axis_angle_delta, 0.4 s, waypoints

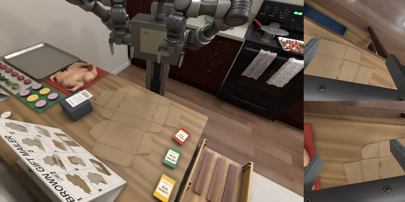R 357 -151 194, 0 0 -100, 0 100 0, 110. L 364 137 200, 0 0 -100, 0 100 0, 110. Base. Camera 1123 196 642, -69 -13 -71, -24 97 6

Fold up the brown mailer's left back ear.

right position: 1.1 0.3 -0.2; rotation: 0.00 -0.01 -1.00 10.0
left position: 1.7 0.2 -0.2; rotation: 0.01 -0.01 1.00 10.5; gripper: 7.0
base: 0.0 0.0 0.0
